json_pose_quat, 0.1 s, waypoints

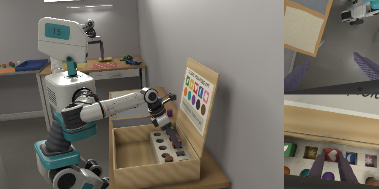R 283 -625 80, 38 -21 -90, -46 -89 1, 33. L 363 380 308, -1 0 -100, -100 0 1, 128. Base. Camera -351 -1337 642, 52 79 -33, 82 -56 -5
{"right": {"position": [0.283, -0.625, 0.080], "rotation": [0.056, 0.947, -0.229, 0.217], "gripper": 0.033}, "left": {"position": [0.363, 0.380, 0.308], "rotation": [0.004, 0.708, -0.706, -0.001], "gripper": 0.128}, "base": [0.000, 0.000, 0.000]}

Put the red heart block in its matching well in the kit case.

{"right": {"gripper": 0.043}, "left": {"rotation": [0.002, 0.703, -0.711, 0.000]}}
